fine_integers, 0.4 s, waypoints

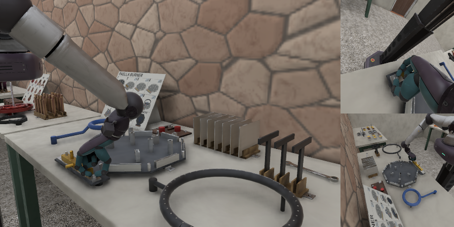R 256 -267 844, 0 0 -100, -86 52 0, 3, tips 18 33 107, 18 57 108, 6 45 63, -10 43 56, -22 42 51. Base. Camera 157 -1024 1189, 41 89 -22, 91 -42 -2
25576,-26662,84360,-15410,27334,42,255,1839,3346,10666,1842,5715,10827,642,4487,6277,-989,4320,5619,-2179,4151,5107,0,0,0

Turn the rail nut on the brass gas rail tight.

25492,-26758,84236,-25501,18387,17,1038,1829,2937,10675,1752,6509,10808,642,4387,6877,-989,4120,5919,-2179,4051,5405,1,-12,-4
